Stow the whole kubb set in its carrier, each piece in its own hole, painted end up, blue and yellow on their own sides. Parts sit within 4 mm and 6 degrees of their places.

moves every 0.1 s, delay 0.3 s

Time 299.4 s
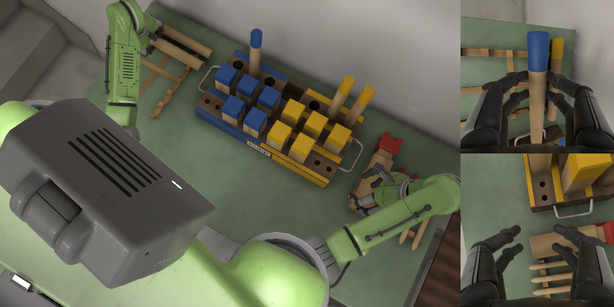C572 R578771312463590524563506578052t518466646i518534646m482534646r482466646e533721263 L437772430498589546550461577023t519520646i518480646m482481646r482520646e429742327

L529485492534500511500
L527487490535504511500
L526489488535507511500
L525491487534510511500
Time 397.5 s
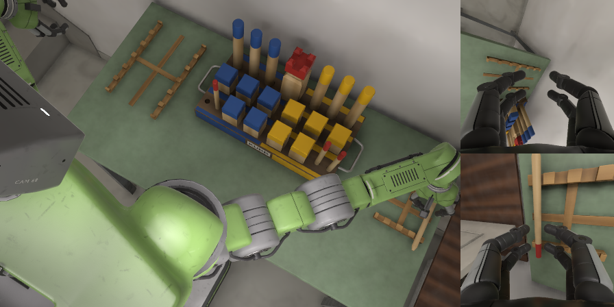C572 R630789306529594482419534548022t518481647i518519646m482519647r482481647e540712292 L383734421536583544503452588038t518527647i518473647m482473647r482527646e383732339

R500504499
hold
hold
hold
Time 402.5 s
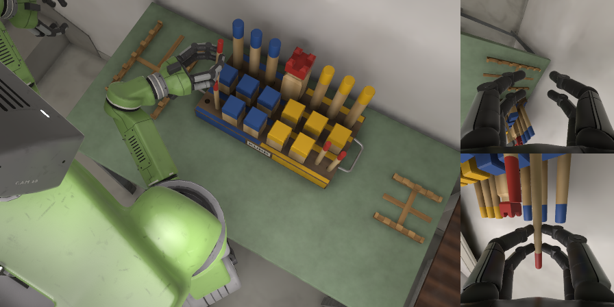C572 R483735386585511552447500585007t518489646i518513646m482513646r482489646e468736287 L382734421536583544503452588038t518527647i518473647m482473647r482527646e383732339

R497528496
R499517498
R500508499500500500500
hold
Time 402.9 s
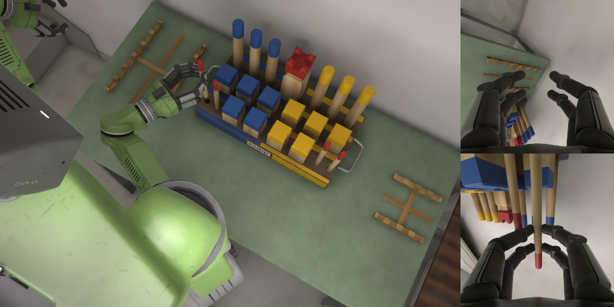C572 R474750383581500559441500581007t518489646i518513646m482513646r482489646e468741283 L382734421536583544503452588038t518527647i518473647m482473647r482527646e383732339

hold
R501499498
hold
hold
R501499498
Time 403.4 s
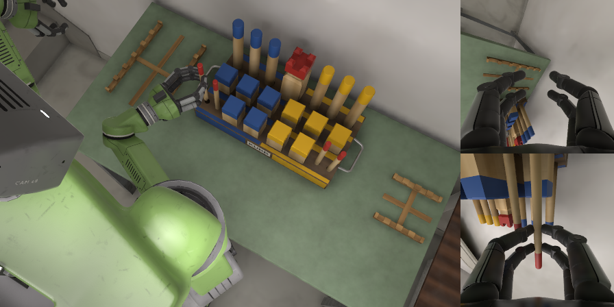C572 R474752383581500559441500581007t518489646i518513646m482513646r482489646e467741283 L382734421536583544503452588038t518527647i518473647m482473647r482527646e383732339

hold
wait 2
R502503499
R503506500501500501500
R502506500
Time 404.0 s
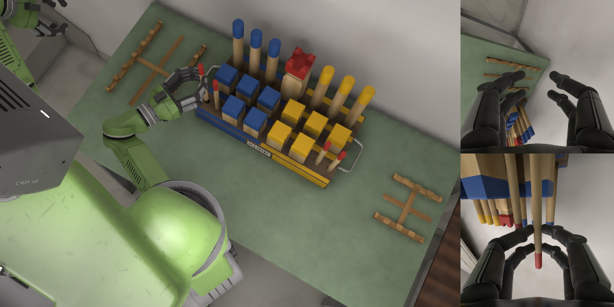C572 R475752382581500559441500581007t518489646i518513646m482513646r482489646e468741283 L382734421536583544503452588038t518527647i518473647m482473647r482527646e383732340

R501505499
R500506498i500467480r500530483
R500507498
R500508499
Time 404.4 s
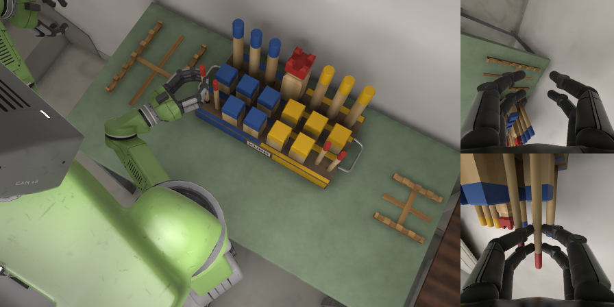C572 R475754383581500559441499581007t518489646i518513646m482513646r482489646e468742283 L382734421536583544503452588038t518527647i518473647m482473647r482527646e383732340

R500510499
R501513499
R501513498
R500512498
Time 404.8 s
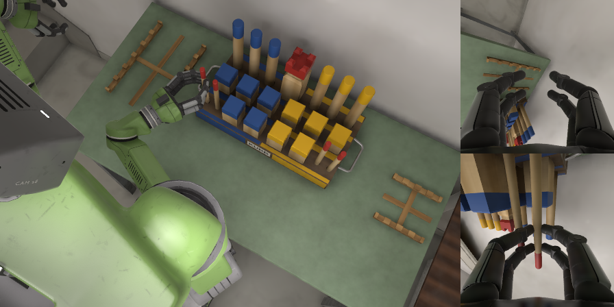C572 R475758383581500559441499581007t518489646i518513646m482513646r482489646e467742284 L382734421536583544503452588038t518527647i518473647m482473647r482527646e383732339

R500512498
R500508499
R500505499
hold
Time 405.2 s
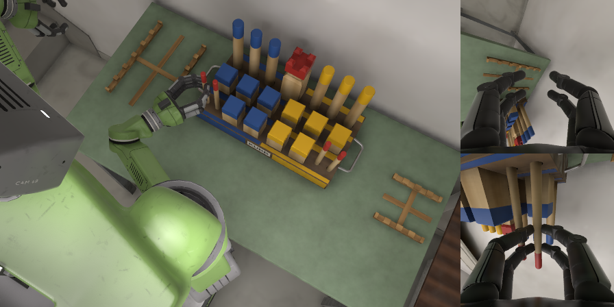C572 R475763382581500559441499581007t518489646i518513646m482513646r482489646e467743284 L382734421536583544503452588038t518527647i518473647m482473647r482527646e383732340

R501501499
R501501499
hold
Rt500517491i500474486m500475487r500524488
Rt500506498i500491497m500491497r500509497
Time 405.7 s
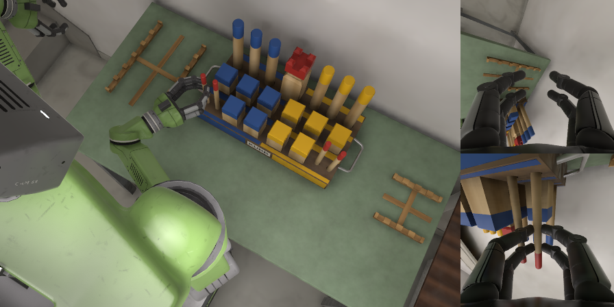C572 R475765383581500559441499581007t518489646i518513646m482513646r482489646e466743285 L382734421536583544503452588038t518527647i518473647m482473647r482527646e383732339

Rt500499500i500501500m500501500r500499500
Rt500499500i500501500m500501500
Rt500499500i500501500m500501500r500499500
Rt500498499i500501499m500501499r500498499
Rt500494500i500505500m500505500r500494500
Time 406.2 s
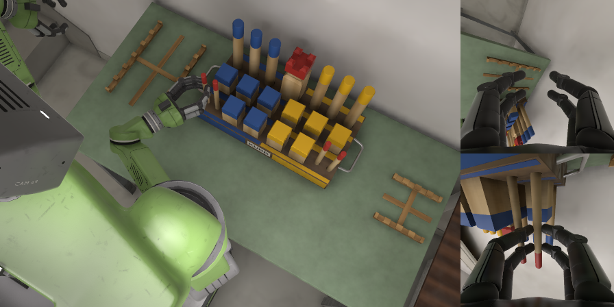C572 R475765383581500559441499581012t518487647i518515647m482515647r482487647e466743285 L382734421536583544503452588038t518527647i518473647m482473647r482527646e383732340

Ri500505500m500505500r500494500
Ri500503500m500503500
hold
R499499498
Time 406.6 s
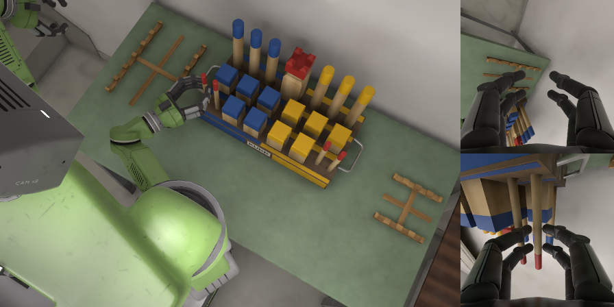C572 R475765383581500559441499581021t518482647i518519647m482519646r482483646e467743285 L382734421536583544503452588038t518527647i518473647m482473647r482527646e383732340

R492496493
R484492486
R483486476501502503500
R489483469502504506500
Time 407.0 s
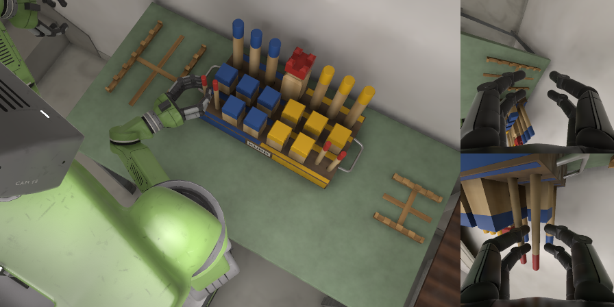C572 R475765382581500559441499581022t518481647i518519646m482519646r482481647e466743285 L382734421536583544503452588038t518527647i518473647m482473647r482527646e383732340

R510482465504508512500
R533483464506512518500
R548486467507514521500
R554488471507515521500
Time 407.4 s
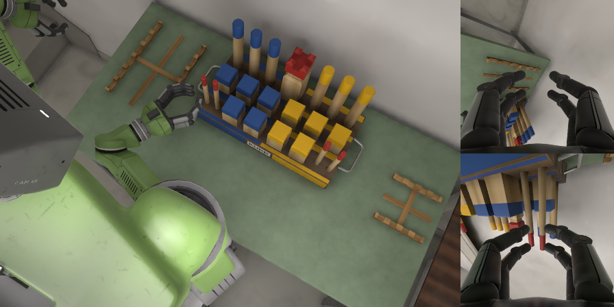C572 R469760372583505556444494583022t518481647i518519646m482519646r482481647e467743281 L382734421536583544503452588038t518527647i518473647m482473647r482527646e383732339

R556488473507516521500
R556488473507516521500
R556489472507517521500
R555490471508517521500e502489477
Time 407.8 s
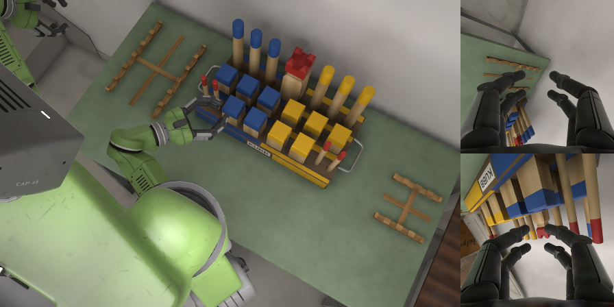C572 R489755359587526542465473590022t518481647i518519646m482519646r482481647e476742270 L382734421536583544503452588038t518527647i518473647m482473647r482527646e383732340

R554490470509517521500
R552490469509517520500
R547491469509515517500
R540492472509513514500 L500499499
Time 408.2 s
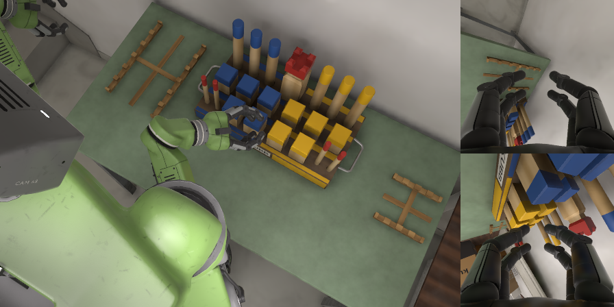C572 R512751348583549526497458591022t518481647i518519646m482519646r482481647e480739260 L382734421536583544503452588038t518527647i518473647m482473647r482527646e383732339

R532494476508511512500
R525494481506509509500
R514497488503505504500
R505499495501502501500
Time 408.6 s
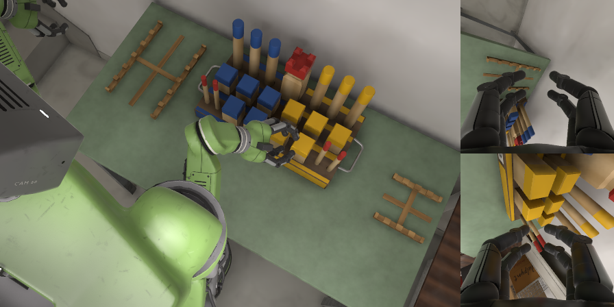C572 R531748335572567517529449581022t518481647i518519646m482519646r482481647e474735254 L382734421536583544503452588038t518527647i518473647m482473647r482527646e383732339

hold
hold
hold
hold
hold
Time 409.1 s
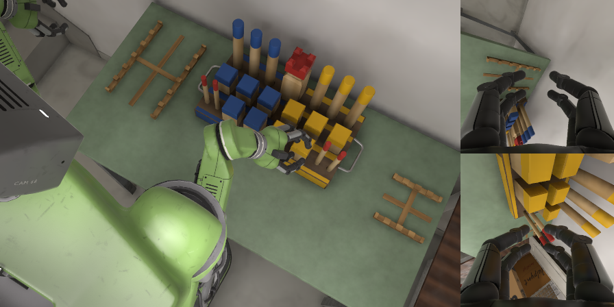C572 R535748332570570515534448578022t518481647i518519646m482519646r482481647e473735254 L382734421536583544503452588038t518527647i518473647m482473647r482527646e383732339

R500500500
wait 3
R497499491t500494500i500506500m500506500r500494500
R493499483t500488500i500511500m500511500r500489500e497499483
R487497472t500484500i500516500m500516500r500484500
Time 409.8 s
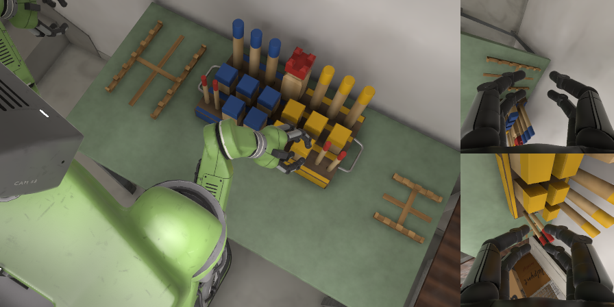C572 R535748332570570515534448578022t518481647i518519646m482519646r482481647e473735254 L382734421536583544503452588038t518527647i518473647m482473647r482527646e383732339

R483496464t500487500i500514500m500514500r500486500
R481496459
R482496459
R485497466
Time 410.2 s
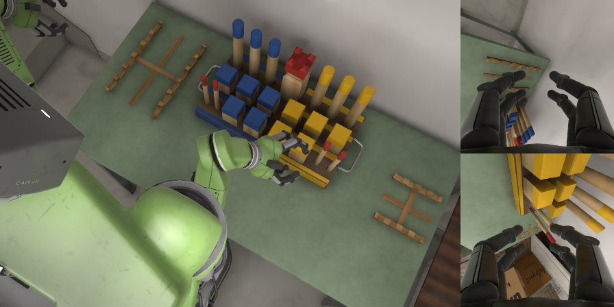C572 R531747324570570516534448578049t518467647i518532647m482532646r482468647e471734247 L382734421536583544503452588038t518527647i518473647m482473647r482527646e383732339

R489498475
R494500486
Re502514503
hold
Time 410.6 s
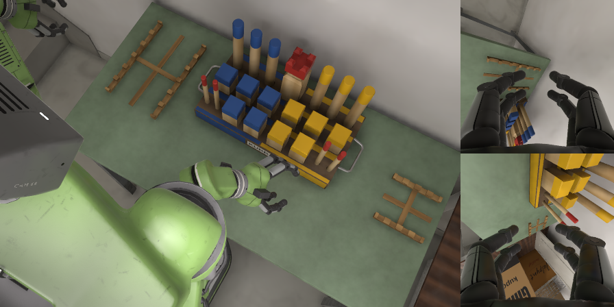C572 R524745309570569516534448578060t518462647i518538646m482538646r482462647e472728228 L382734421536582544503452588038t518527647i518473647m482473647r482527646e383732339

Re499510507
hold
hold
hold
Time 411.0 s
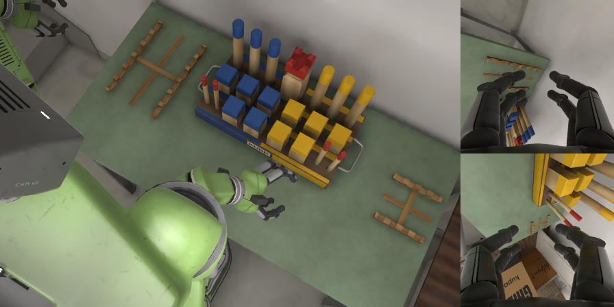C572 R523746307570570516534448578060t518462647i518538646m482538646r482462647e473729225 L382734421536583544503452588038t518527647i518473647m482473647r482527646e383732339

hold
hold
hold
hold
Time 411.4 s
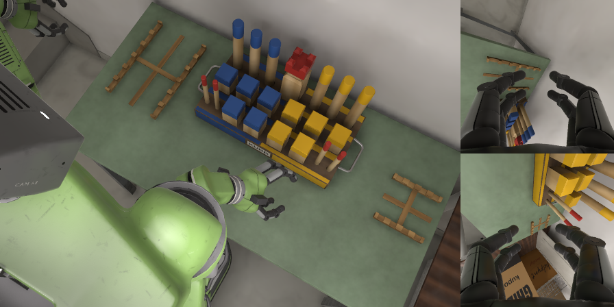C572 R523746307570570515534448578060t518462647i518538646m482538646r482462647e473730226 L382734421536583544503452588038t518527647i518473647m482473647r482527646e383732339

hold
hold
hold
hold
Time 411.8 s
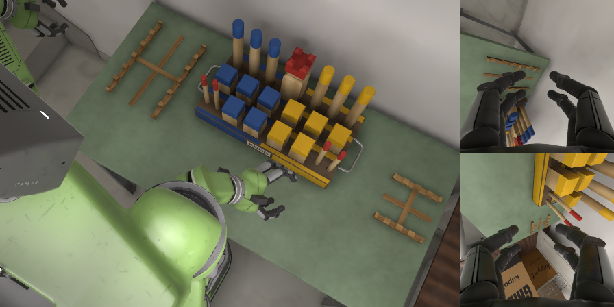C572 R523746307570570515534448578060t518462647i518538646m482538646r482462647e473730226 L382734421536583544503452588038t518527647i518473647m482473647r482527646e383732339

done
